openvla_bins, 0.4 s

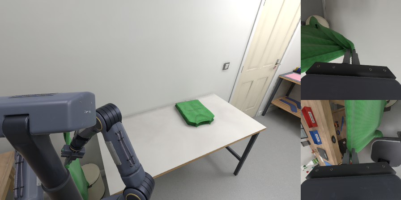R -474 363 879, -52 82 25, 75 29 59, 5. L -619 189 1150, -25 35 90, -32 -91 26, 5. Base. Camera 1016, -1 -84 -55

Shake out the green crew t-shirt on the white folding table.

128 128 128 128 128 128 16 128 128 128 128 128 128 0 128 128 128
